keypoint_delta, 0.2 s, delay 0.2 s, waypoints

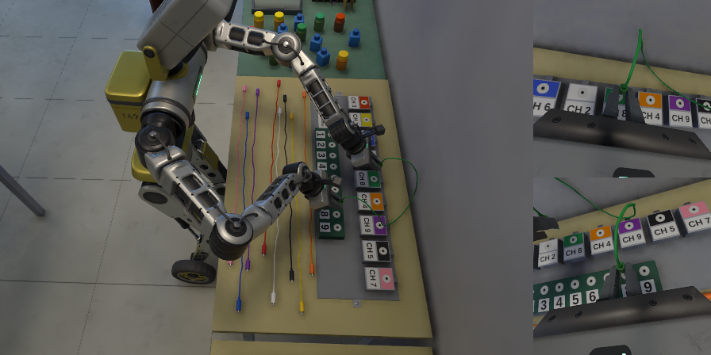R 222 1095 589, 66 75 -2, -3 0 -100, 12. L 359 1093 726, 66 75 -8, -11 0 -99, 12. Base. Camera 1205, 0 85 53, 100 0 0

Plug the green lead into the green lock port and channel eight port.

R498521502501499487502499511 L499522499502498511499498488 B500500500
